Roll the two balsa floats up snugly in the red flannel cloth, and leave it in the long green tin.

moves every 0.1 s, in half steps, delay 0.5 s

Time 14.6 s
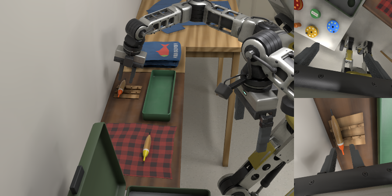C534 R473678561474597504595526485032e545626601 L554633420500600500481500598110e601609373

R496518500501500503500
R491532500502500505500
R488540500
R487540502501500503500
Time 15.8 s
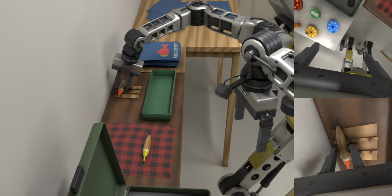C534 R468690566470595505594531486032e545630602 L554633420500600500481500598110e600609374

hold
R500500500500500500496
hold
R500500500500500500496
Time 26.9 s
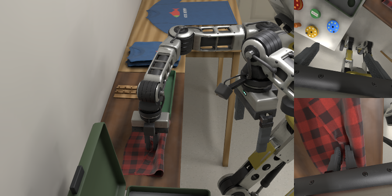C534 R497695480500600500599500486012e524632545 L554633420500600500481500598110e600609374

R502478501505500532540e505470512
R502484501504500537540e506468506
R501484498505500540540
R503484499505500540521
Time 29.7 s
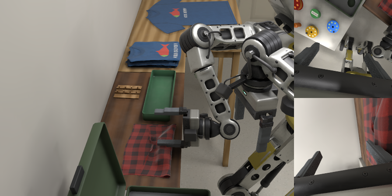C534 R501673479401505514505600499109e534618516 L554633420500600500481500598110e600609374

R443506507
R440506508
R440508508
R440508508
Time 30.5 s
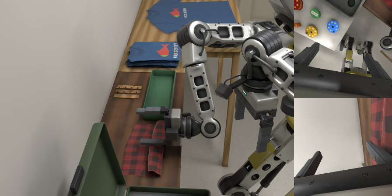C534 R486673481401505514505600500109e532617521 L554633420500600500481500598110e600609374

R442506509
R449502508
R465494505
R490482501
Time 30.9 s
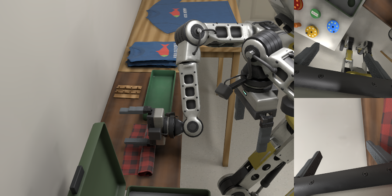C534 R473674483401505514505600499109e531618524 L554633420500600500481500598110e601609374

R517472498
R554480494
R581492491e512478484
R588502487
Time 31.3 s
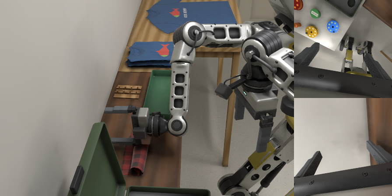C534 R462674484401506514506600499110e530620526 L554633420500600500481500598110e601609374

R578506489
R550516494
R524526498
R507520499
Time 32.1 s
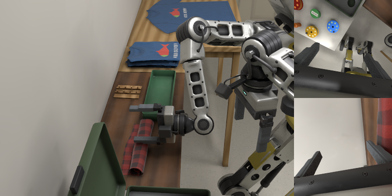C534 R483672481401506514506600500110e532615523 L554633420500600500481500598110e600609374

R456506505
R443506507
R440506508
R440506508
R440506508
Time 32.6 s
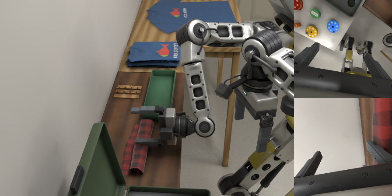C534 R483673481401505514505600500109e532617522 L554633420500600500481500598110e600609374

R440508508
R442506509
R455500507500498500500
R470492504500498500460
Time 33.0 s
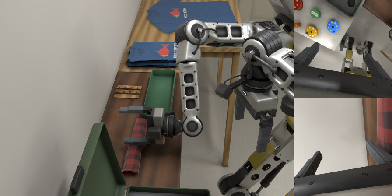C534 R473673483401505514505600499109e531618524 L554633420500600500481500598110e600609374

R487486502498500495460
R502484501498500487460
R517494498497500477490
R525500496497500469500
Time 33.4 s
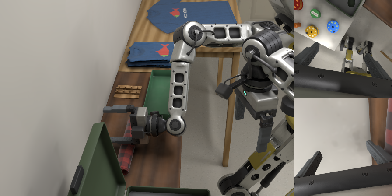C534 R460673484401505514505600499109e530620526 L554633420500600500481500598110e601609374

R530504496496500463500
R530504496496500463500e505466524
R530504496496500463500e505470524
R530504496494500462500e502476524
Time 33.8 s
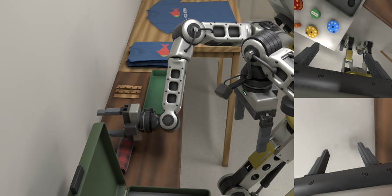C534 R457671485401510514510599498066e529618528 L554633420500600500481500598110e601609374

R527506497494500462500
R524508498496500463500
R523512497496500463500
R520512497496500463500
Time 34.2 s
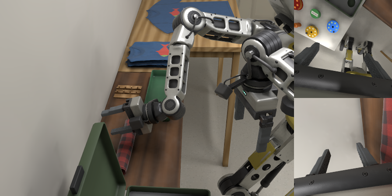C534 R463671484407535513535594495064e530610534 L554633420500600500481500598110e600609374

R517514498494500462500
R514514499494500462500
R514516499497500461500
R513516498497500461500
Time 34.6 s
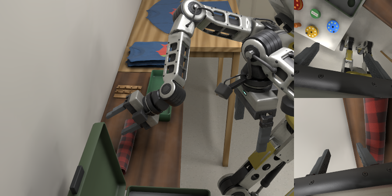C534 R469673483420560511559580492064e530607539 L554633420500600500481500598110e601609373

R513516498496500463500
R512514500496500463500
R512514500496500463500
R513514498495500465500
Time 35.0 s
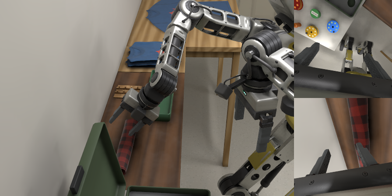C534 R473675483440580508579560489064e529608543 L554633420500600500481500598110e601609373

R510512499496500470500
R505508498497500477500
R503504499
hold
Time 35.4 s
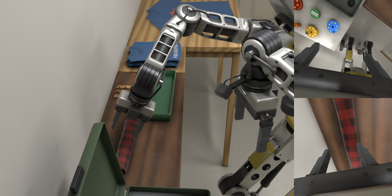C534 R476678482465594505593535487064e528614543 L554633420500600500481500598110e601609373

R500500500
R500500500
R500504500500500500493
R495520502
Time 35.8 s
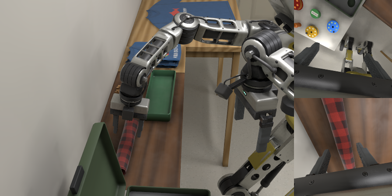C534 R478681482487599502598513487064e526619540 L554633420500600500481500598110e601609373

R492538502500498500493
R493544501500498500495
R495540502
R496536500
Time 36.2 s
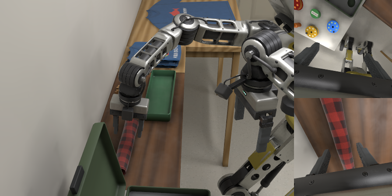C534 R478681482488599502598512487064e526619540 L554633420500600500481500598110e601609373

R496532500
R497518501
hold
hold
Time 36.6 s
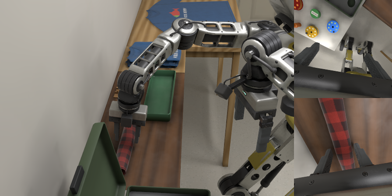C534 R477689482488599501598512488052e526623539 L554633420500600500481500598110e601609373

R500500500500500500493
hold
R500500500500500500493
hold
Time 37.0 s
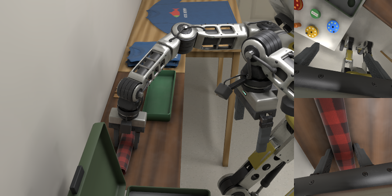C534 R476694482488599501598512487052e526627538 L554633420500600500481500598110e601609373

R501500498500500500493
R500500500
R500500500500500500493
hold
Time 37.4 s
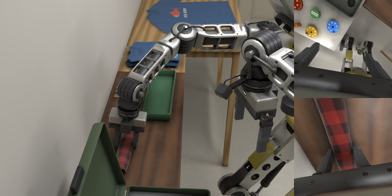C534 R476694482488599501598512487039e526627538 L554633420500600500481500598110e601609373

R500500500500500500493
hold
hold
hold
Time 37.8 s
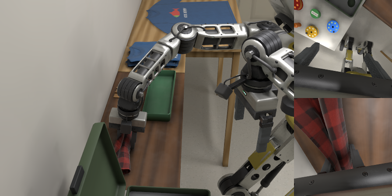C534 R476694482488599501598512487025e526627538 L554633420500600500481500598110e601609373

R500500500500500500493
R500500500500500500504
hold
hold
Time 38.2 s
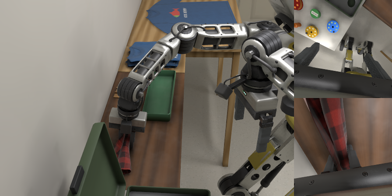C534 R476694482488599501598512487022e526627538 L554633420500600500481500598110e601609373

R500476500
R500448500
R501428503
R504422514
R510432535
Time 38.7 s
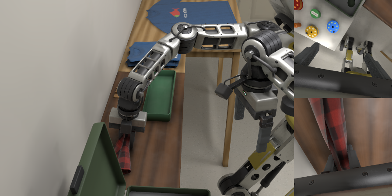C534 R476694482488599501598512487022e526627538 L554633420500600500481500598110e601609373

R518452558
R524474580
R530490593e511474598
R532500598
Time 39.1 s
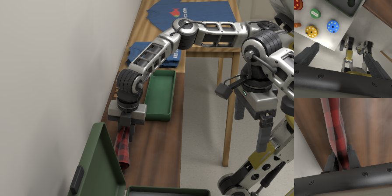C534 R476685483488599501598512488022e526622539 L554633420500600500481500598110e601609373

R532500598501502498500
R531500600
R531498600
R531498600
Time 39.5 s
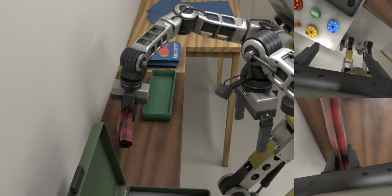C534 R480674494487599501598513488022e527614553 L554633420500600500481500598110e601609373

R532498598
R532500598
R530500597e554512574
R528508592
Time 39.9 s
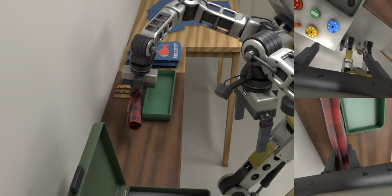C534 R487673515487599501598513487022e532612575 L554633420500600500481500598110e601609373

R526518579
R516530553
R507536525
R502526508
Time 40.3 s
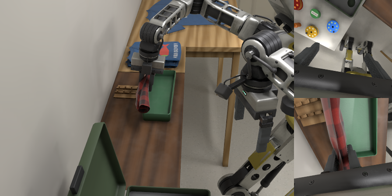C534 R494673537487599501598513487022e543614594 L554633420500600500481500598110e601609373

hold
hold
hold
hold
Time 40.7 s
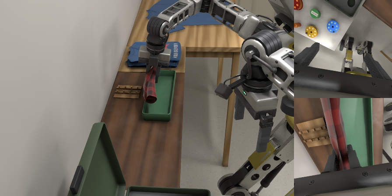C534 R499677553488599501598512487022e553619607 L554633420500600500481500598110e601609373

hold
hold
hold
R511514497
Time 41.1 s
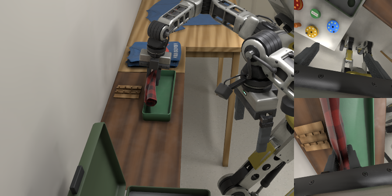C534 R499680554488599502598512487022e554620607 L554633420500600500481500598110e601609373

R521530496
R525536496
R524534498
R523530497
R520526497
R520526497
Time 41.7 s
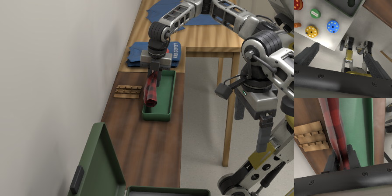C534 R501682554488599502598512487022e554620608 L554633420500600500481500598110e601609374

R517524498
R510514499
hold
hold
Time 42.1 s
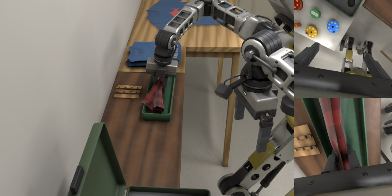C534 R506689553488599502598512487022e555623609 L554633420500600500481500598110e600609373

hold
R492498502
R483496502e494490494
R478498502
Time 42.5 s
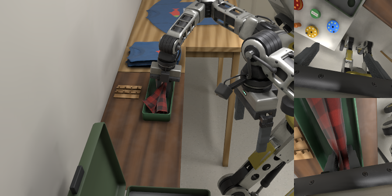C534 R509693553488599502598512487022e556625610 L554633420500600500481500598110e601609373

R480502503500500500510
R487502502500500500508
hold
hold
hold
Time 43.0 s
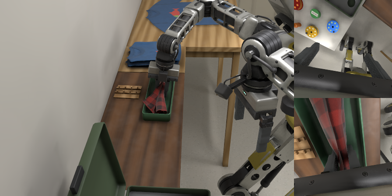C534 R506692553488599501598512487022e555624609 L554633420500600500481500598110e601609373

R502492501501500494500
R502484501500500488500
R501478498499500486500
R503480499497500485500
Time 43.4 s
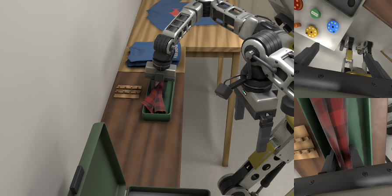C534 R504693553488599502598512487030e554623608 L554633420500600500481500598110e601609373

R513484498
R522490498498500495500
R527494497
R525492496
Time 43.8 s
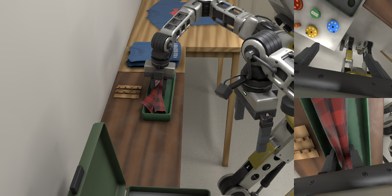C534 R504690553493600501599507486030e553623608 L554633420500600500481500598110e601609373

R515472497
R505452498
R500446500
R500452500
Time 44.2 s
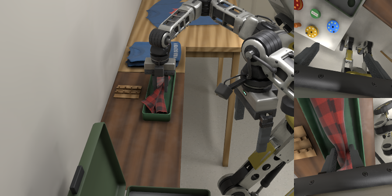C534 R508687553500600500599500487030e553622607 L554633420500600500481500598110e601609373

R500470500
hold
hold
hold
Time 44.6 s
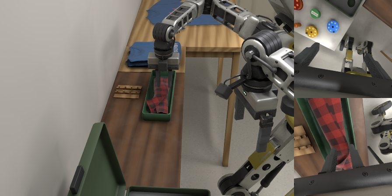C534 R510680552500600500599500487030e555621609 L554633420500600500481500598110e601609373

R514484499501500503540
R532466495502500505540e519488511
R550448494501500507533e528486516
R560438492501500510500
R562432492501500510500
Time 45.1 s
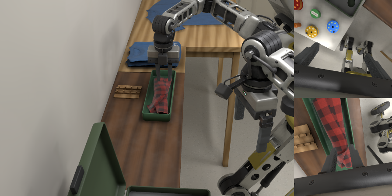C534 R510675552500600500599500487030e555619609 L554633420500600500481500598110e601609373

R562434492501500510500
R550448494501500507500
R537464496502500505500
R519480499
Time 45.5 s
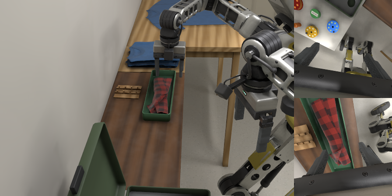C534 R517668551497600501599503487080e559618611 L554633420500600500481500598110e601609373

hold
hold
hold
R488516514499500497495
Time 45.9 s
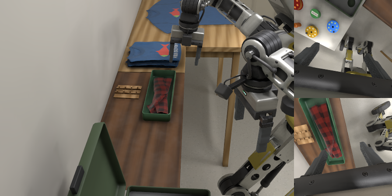C534 R529655550489599501598511487080e564616613 L554633420500600500481500598110e600609373

R473534531498500495500
R461550549499500493495
R453558558499500493500
R449564561499500493495
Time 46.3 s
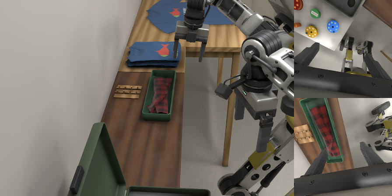C534 R531653550488599502598513487080e565615613 L554633420500600500481500598110e600609373

R450564564499500493500
R450564564499500493495
R452564560498500495500
R461566549500502496500
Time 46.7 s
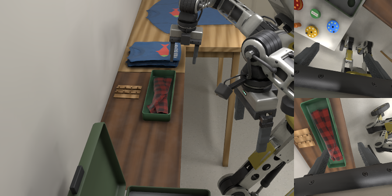C534 R527659556491600501599509487071e567620616 L554633420500600500481500598110e601609373

R471568534e497502498
R483564518501500498500
R494556506
R500544500
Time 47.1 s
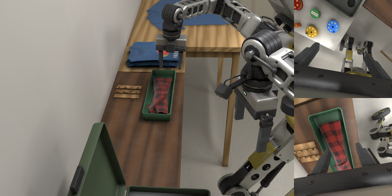C534 R516673569497600500599503487061e569627618 L554633420500600500481500598110e601609373

R501530498
R500514500
hold
hold
